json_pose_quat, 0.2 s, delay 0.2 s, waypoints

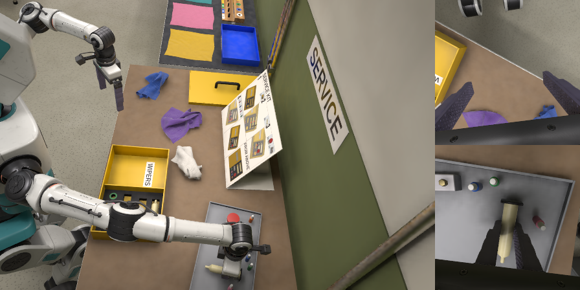R 437 -691 21, 0 0 -100, -75 -66 0, 23. L 437 55 184, 0 0 -100, 0 100 0, 128. Base. Camera 61 -891 1131, 47 44 -77, 78 -61 13
{"right": {"position": [0.437, -0.691, 0.021], "rotation": [0.001, 0.911, -0.412, -0.002], "gripper": 0.023}, "left": {"position": [0.437, 0.055, 0.184], "rotation": [0.000, 0.000, 1.000, 0.000], "gripper": 0.128}, "base": [0.000, 0.000, 0.000]}

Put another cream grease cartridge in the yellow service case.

{"right": {"position": [0.437, -0.689, 0.042], "rotation": [0.003, 0.911, -0.413, 0.000], "gripper": 0.018}}
